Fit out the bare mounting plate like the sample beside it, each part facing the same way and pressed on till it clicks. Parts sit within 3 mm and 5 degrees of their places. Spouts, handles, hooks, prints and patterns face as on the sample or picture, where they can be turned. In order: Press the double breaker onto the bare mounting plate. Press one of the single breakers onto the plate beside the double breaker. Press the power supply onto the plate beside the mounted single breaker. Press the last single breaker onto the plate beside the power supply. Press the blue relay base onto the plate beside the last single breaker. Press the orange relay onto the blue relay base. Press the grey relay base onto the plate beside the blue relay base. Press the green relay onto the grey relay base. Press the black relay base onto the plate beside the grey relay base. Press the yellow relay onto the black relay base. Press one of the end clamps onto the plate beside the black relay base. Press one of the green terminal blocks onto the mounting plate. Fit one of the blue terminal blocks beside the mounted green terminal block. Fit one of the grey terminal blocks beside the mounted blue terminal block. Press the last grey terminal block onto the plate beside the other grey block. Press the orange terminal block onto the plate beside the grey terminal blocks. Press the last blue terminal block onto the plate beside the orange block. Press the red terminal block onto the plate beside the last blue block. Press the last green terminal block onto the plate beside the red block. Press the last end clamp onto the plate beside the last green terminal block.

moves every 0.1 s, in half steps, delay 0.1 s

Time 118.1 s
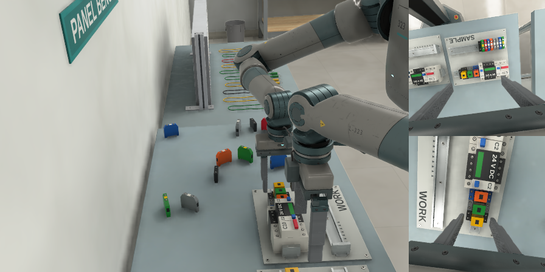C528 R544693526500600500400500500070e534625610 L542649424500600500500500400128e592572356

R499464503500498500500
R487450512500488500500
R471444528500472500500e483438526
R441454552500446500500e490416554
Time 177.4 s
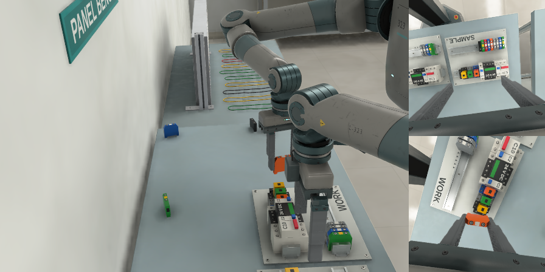C528 R551676524499600501402500481054e520599598 L542649424500600500500500400128e592572356

R609500354499524498500
R602524365500522500500
R592546379498520501500
R572568408498516501500e528574382
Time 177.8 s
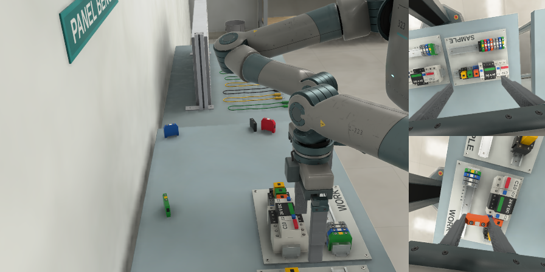C528 R567677501500600501400500494054e519609566 L542649424500600500500500400128e592572356

R546582441e530568434
R524588471498506501500e522558478
R510586491
R502568499
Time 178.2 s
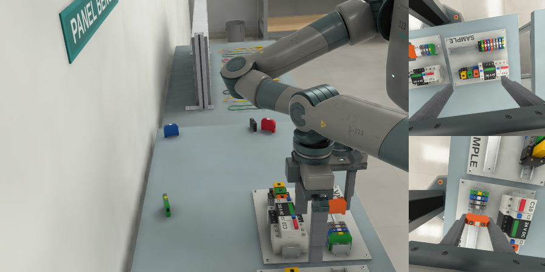C528 R574689491500600501400500500054e523619557 L542649424500600500500500400128e592572356

R501540502
R501516502
hold
hold
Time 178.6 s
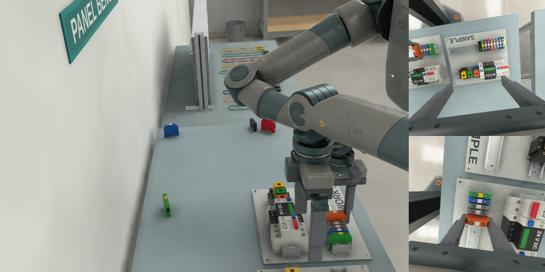C528 R574697491500600500400500500054e524623558 L542649424500600500500500400128e592572356

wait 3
R501498504
hold
hold
R502506499
R503514495499500498500
R502522493
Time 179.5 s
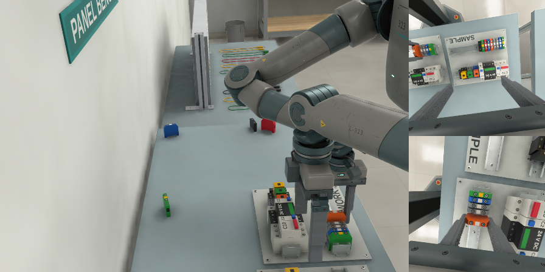C528 R574697491500600500400500500054e525623558 L542649424500600500500500400128e592572356

R500522494
R501524497
R502524499
R503532501
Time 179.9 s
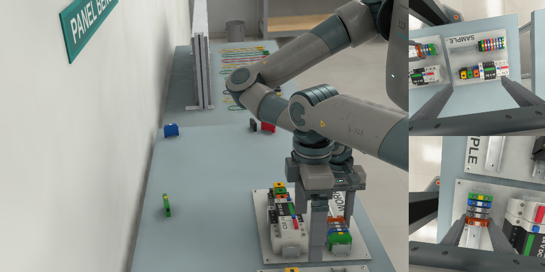C528 R574701489501600500400501500054e526625558 L542649424500600500500500400128e592572356

R501540504
R502538506
R502536506500500500500
R502522506
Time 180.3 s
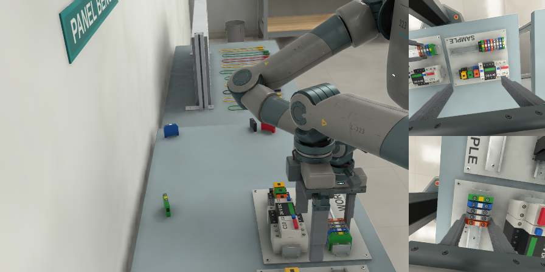C528 R575702489500600499400500500054e526626558 L543648424500600500500500400128e592572356

R502508506
R502506506
R502504506
hold
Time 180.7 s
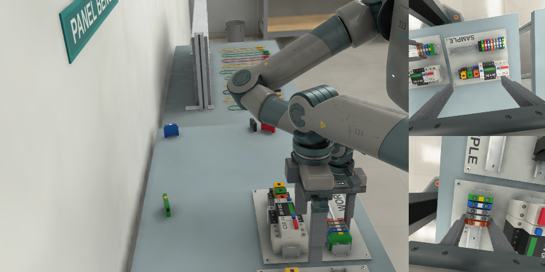C528 R575702489500600499400500500054e526626558 L542649424500600500500500400128e592572356

hold
hold
hold
R501502504502500499522
R501500504
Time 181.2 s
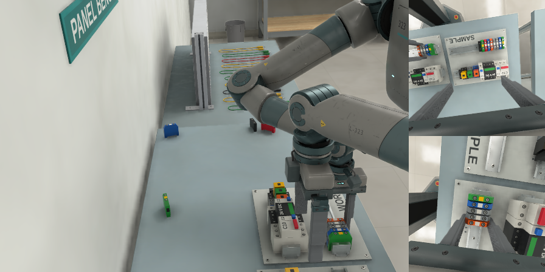C528 R575702489500600499400500500054e526626558 L542649424500600500500500400128e592572356

R501496504
R501488502
R501472502
R501452502
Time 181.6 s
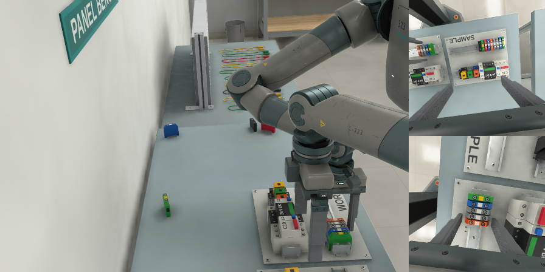C528 R574701489500600500400500500076e526625558 L542649424500600500500500400128e592572356

R501428504
R499410509
R483402526e469432520
R466406551500498500500e465424555
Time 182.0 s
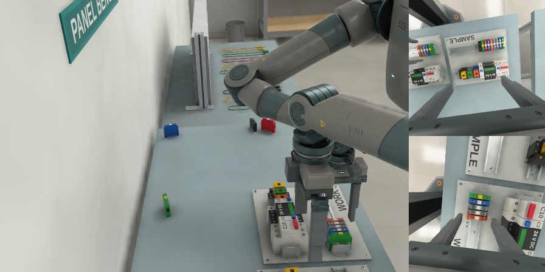C528 R574690490500600500400500500076e522618558 L542649424500600500500500400128e592572356

R437422587500496500500e467420607
R417444616500494500500e476426656
R402466636500492500500e492432687
R397484644500492500500e511440702
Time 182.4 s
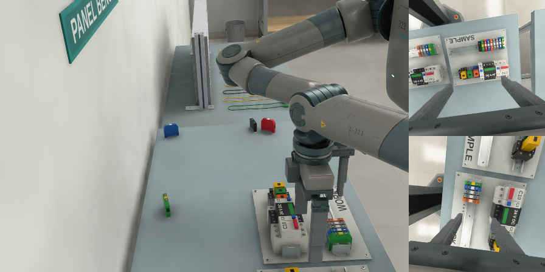C528 R566679500500600500400500498076e519609571 L542649424500600500500500400128e592572356

R395498646500492500500e531446704
R393504647500492500500
R393510645500492500500
R393512647501492502500
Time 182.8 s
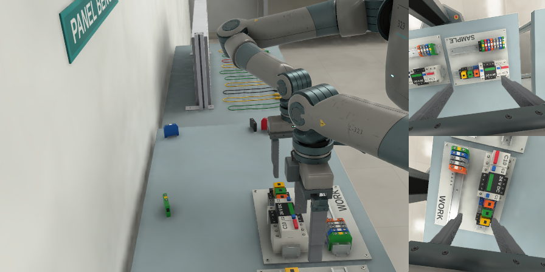C528 R547677526501600499400501493076e525598611 L542649424500600500500500400128e592572356

R393514647503492501500
R393514647503492501500e578462633
R393512645e576464614
R393512645501492502500e573464599
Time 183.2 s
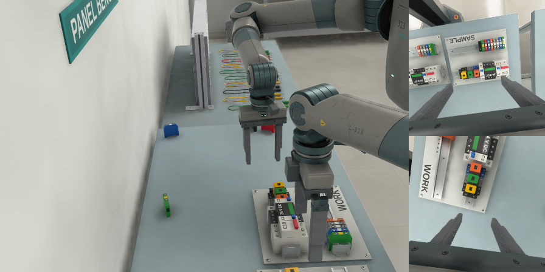C528 R530680549501600500401501489076e537592634 L542649424500600500500500400128e592572356

R393514645500492500500
R393514645501492502500
R393514645501492502500
R393514645501492502500
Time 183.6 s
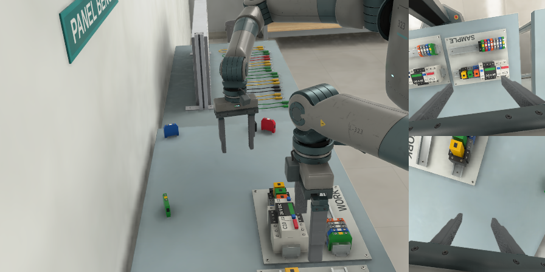C528 R512682573501600499401501485076e548588647 L542649424500600500500500400128e592572356

R393514645501492502500
R395514644501492502500e521494519
R395514644501492502500e509496508
R393512645501492502500
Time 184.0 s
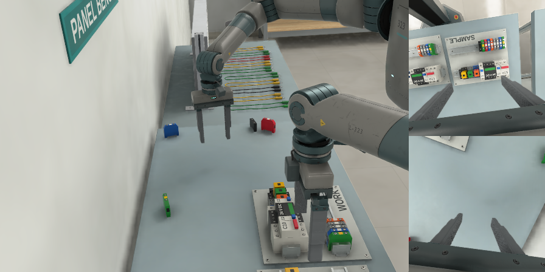C528 R495685596501600499402501480076e553587651 L542649424500600500500500400128e592572356

R393512645503492501500
R394514643503492501500
R395514640503492501500
R399512637501492502500
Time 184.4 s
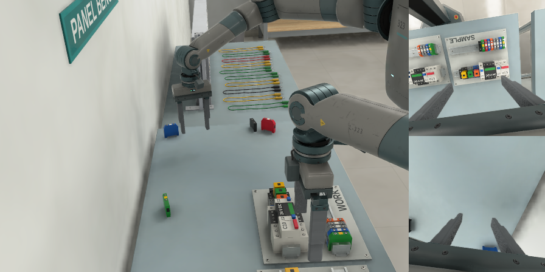C528 R478687620501600499403501476076e551589649 L542649424500600500500500400128e592572356

R406512622
R419510608501494502500
R433510586503494501500
R453508563
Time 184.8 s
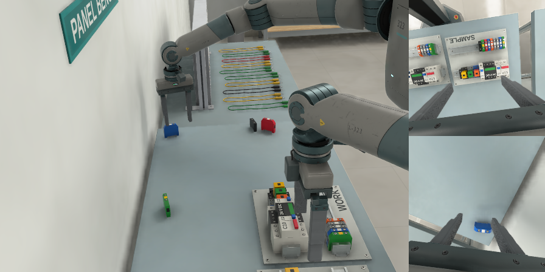C528 R463690640501600498404501473076e542594639 L542649424500600500500500400128e592572356

R470506537
R488504516
hold
hold
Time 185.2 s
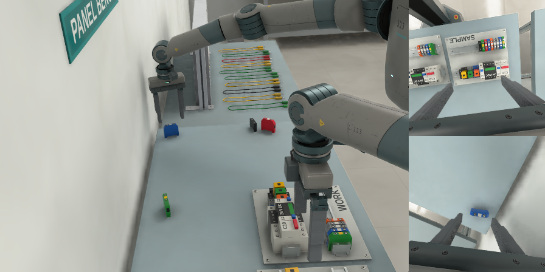C528 R458691647501600499404501471076e537597633 L542649424500600500500500400128e592572356

hold
R501498497501500502500
hold
hold
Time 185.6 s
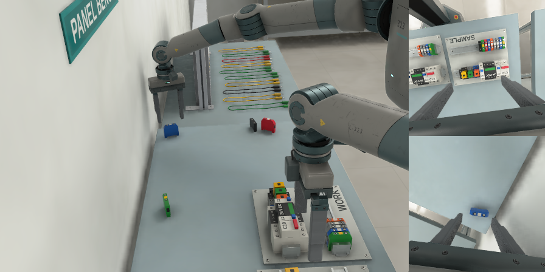C528 R457691647500600500404500471076e538597633 L542649424500600500500500400128e592572356

R503514497
R505532494
R504552492
R502560493
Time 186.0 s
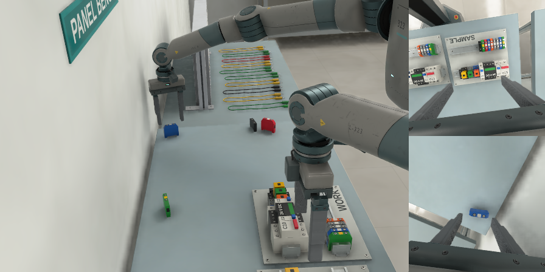C528 R457694647500600500404500471076e537599632 L542648424500600500500500400128e592572356

R503554497
R504542499
R504524499
hold
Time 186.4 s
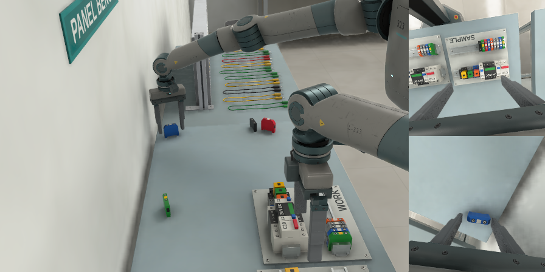C528 R457704646500600499404500471076e534606625 L542649424500600500500500400128e592572356

hold
hold
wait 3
R507494496
R508494493
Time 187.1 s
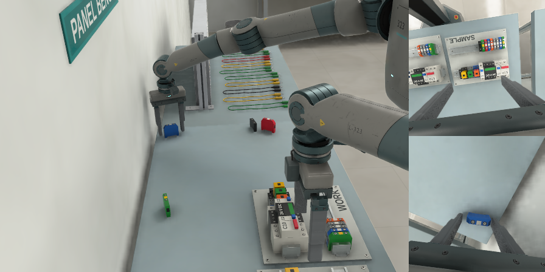C528 R457704646500600500404500471076e534606625 L542649424500600500500500400128e592572356

hold
hold
hold
hold
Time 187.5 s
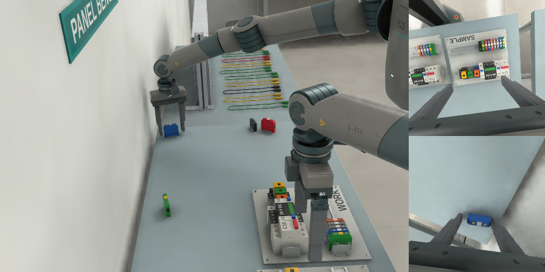C528 R458704646500600500404500471076e535606626 L542648424500600500500500400128e592572356

R503496497500500500460
R504496499500500500460
R504496499500500500460
R504496499500500500490
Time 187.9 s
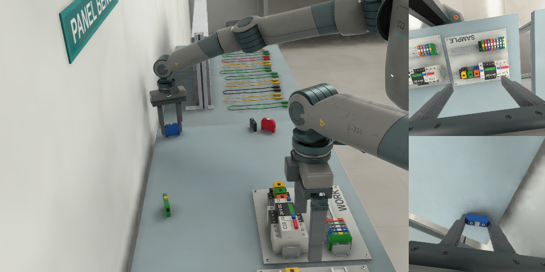C528 R457704646500600500404500471054e535606626 L542649424500600500500500400128e592572356

R506492498500500500490
R507474496500500500490
R510456491
R523444474501502502500
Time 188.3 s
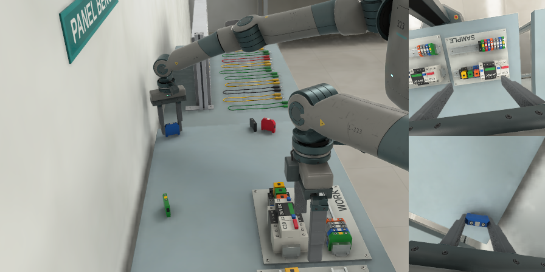C528 R458701645500600500404500471054e536604629 L542649424500600500500500400128e592572356

R539442458e538440574
R557444434500504500500
R573448412497504499500
R587454391497506499500
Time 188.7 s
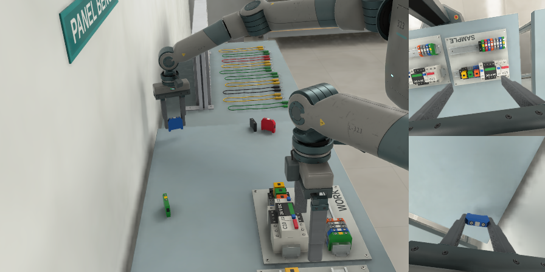C528 R464693637500600501404500473054e544593642 L542648424500600500500500400128e592572356

R599460376497506499500
R608464365497508499500
R613468359497508499500
R616472356499508498500
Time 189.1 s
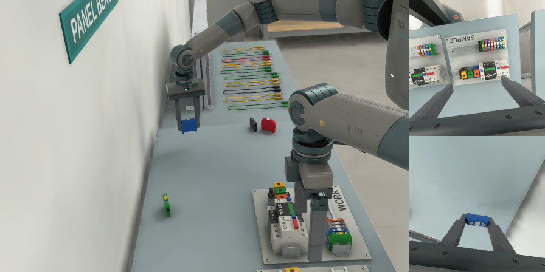C528 R478688619499600500403499476054e551589649 L542649424500600500500500400128e592572356

R616474354499508498500e506490506
R616476354499508498500e492492494
R616478354497508499500e483494486
R616478354497508499500
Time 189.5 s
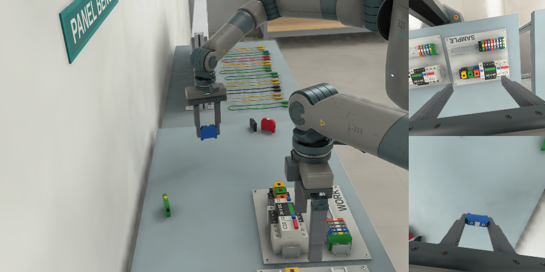C528 R498683594499600501402499481054e554586652 L542649424500600500500500400128e592572356

R614478355497508499500
R614478355499508498500
R614478357499508498500
R614478355499508498500e427514422
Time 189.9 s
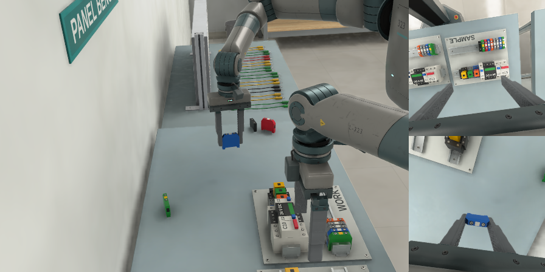C528 R516680570499600500401499486054e547588646 L542649424500600500500500400128e592572356

R614478357499508498500
R615480359499508498500
R615480359499508498500
R614480357497508499500
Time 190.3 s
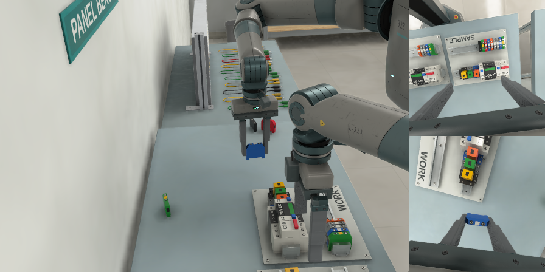C528 R533677547500600500400500490054e534591630 L542649424500600500500500400128e592572356

R614482357497508499500e419534337
R614482357498508501500
R615486359500508500500
R615492359500508500500
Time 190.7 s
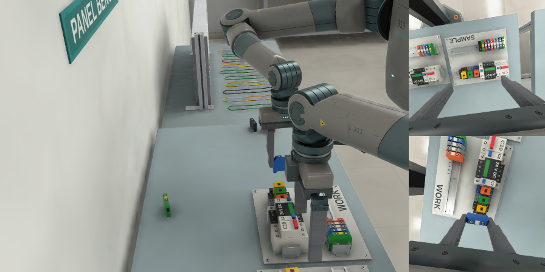C528 R551674524500600500400500494054e521597602 L542649424500600500500500400128e592572356

R614504361499508498500e472552291
R610518364499508498500e491558297
R597542381e509566329
R579562406498504501500e524574369
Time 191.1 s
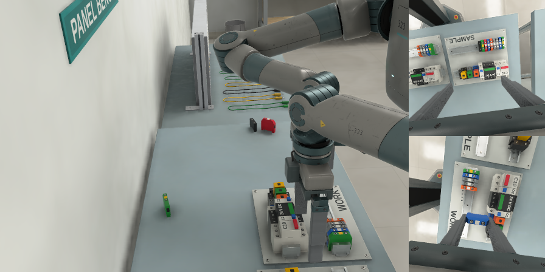C528 R568677502500600501400500499054e518606569 L542649424500600500500500400128e592572356

R553580441e527572426
R528586470
R512586492
R504574499
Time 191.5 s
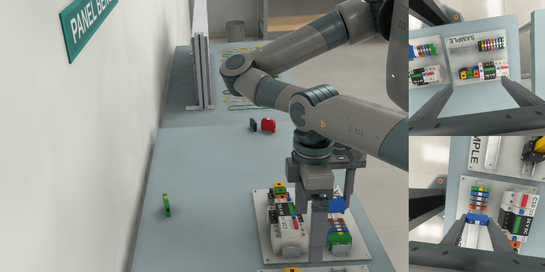C528 R575690494500600500400500500054e522617560 L542649424500600500500500400128e592572356

R503550501
R503526501
hold
hold
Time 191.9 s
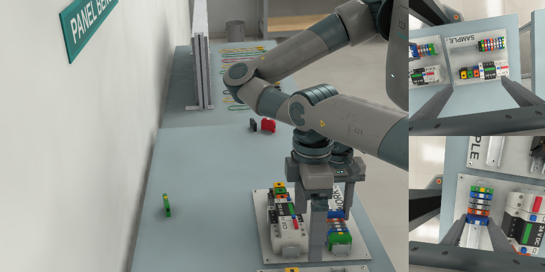C528 R575696494500600500400500500054e524622561 L542649424500600500500500400128e592572356

hold
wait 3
R499500504500502500500
hold
R500500506
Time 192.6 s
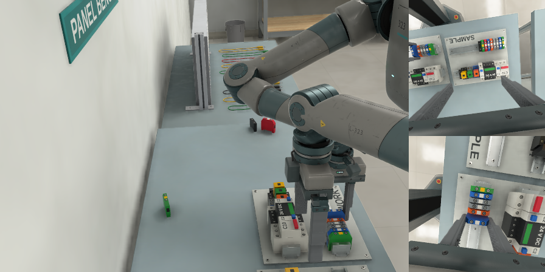C528 R575697494500600500400500500054e524622561 L542649424500600500500500400128e592572356

hold
R501498504
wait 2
R501496502
R501494504
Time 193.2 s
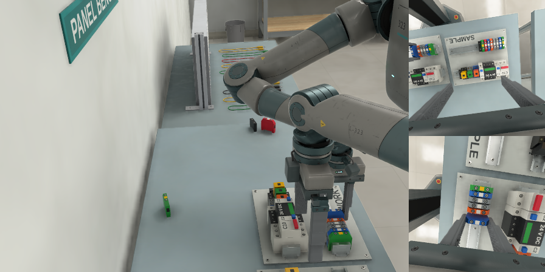C528 R575697494500600500400500500054e524622561 L542649424500600500500500400128e592572356

R501492504500498500500
hold
R501502497
R501510491502500499500
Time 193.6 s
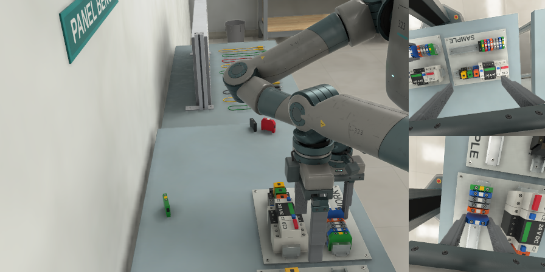C528 R574696494500600500400500500054e523621561 L542649424500600500500500400128e592572356

R503518491
R502520493
R501524497
R503526501
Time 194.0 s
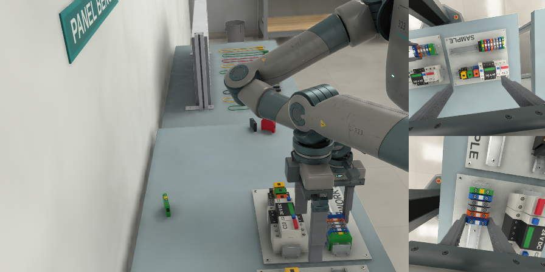C528 R575699493500600501400500500054e524623560 L542649424500600500500500400128e592572356

R501532502498500501500
R501538504
R502540506
R502538506
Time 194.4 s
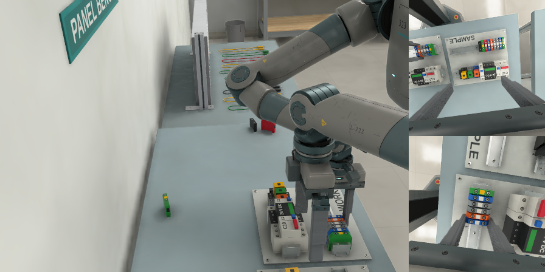C528 R575700493500600500400500500054e525624561 L543648424500600500500500400128e592572356

R501524504
R501510504
R501506504
hold
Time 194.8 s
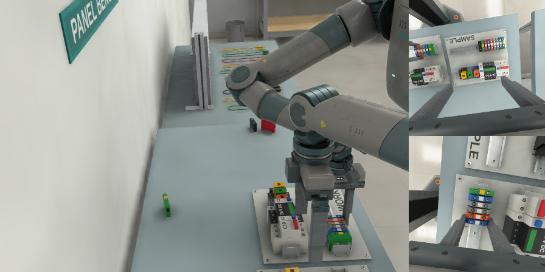C528 R575700492500600500400500500054e525624561 L542649424500600500500500400128e592572356

hold
hold
hold
hold
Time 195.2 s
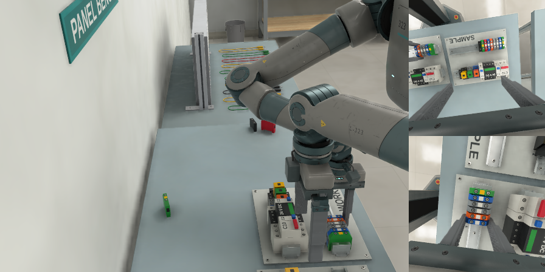C528 R575700492500600500400500500054e525624561 L542649424500600500500500400128e592572356

R501504504502500499522
R501502504
R501498504
R503490501
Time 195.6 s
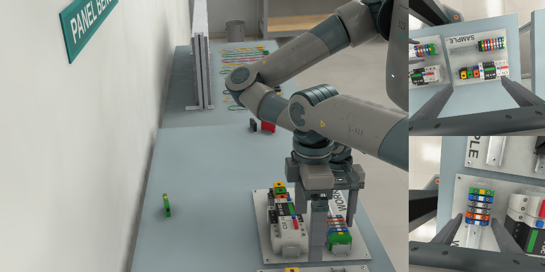C528 R574701493500600500400500500076e525624560 L542649424500600500500500400128e592572356

R503474503e492480494
R503458501e487470492
R501436502
R499422504
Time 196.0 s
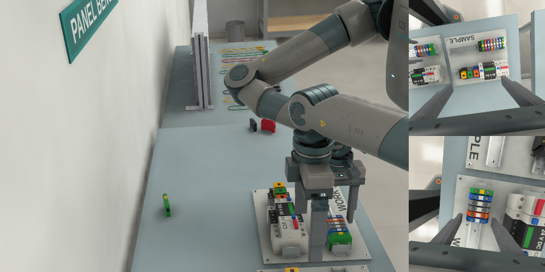C528 R575695493500600500400500500076e523621559 L542649424500600500500500400128e592572356

R493414513500502500500
R484414530500504500500
R462426566500508500500
R441442605500512500500
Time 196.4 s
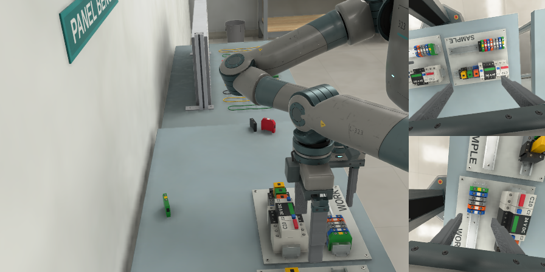C528 R572682496500600500400500502076e520612563 L542649424500600500500500400128e592572356

R423464642500516500500e492442687
R417480663500520500500e513446714
R420496670500520500500e534448728
R425504673502520499500
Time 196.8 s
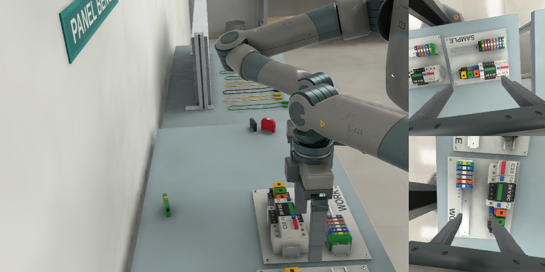C528 R559678520500600500401500511076e520604595 L542649424500600500500500400128e592572356

R433510672502520499500
R441512672503522501500
R450514673501522502500e618462700
R455516676501522502500e631458681
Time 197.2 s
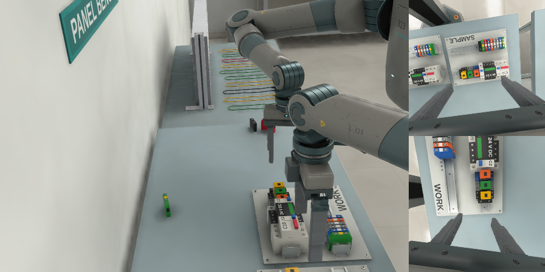C528 R549680547500600500403500523076e535598629 L542649424500600500500500400128e592572356

R463516675500520500500e640452665
R469516673500520500500
R479516672500520500500
R485516672501522502500
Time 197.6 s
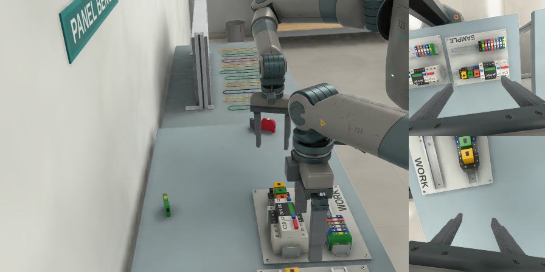C528 R543682575501600499406501534076e559591655 L542648424500600500500500400128e592572356

R493516672503522501500
R500516672503522501500
R508516672503520501500
R515514674501520502500
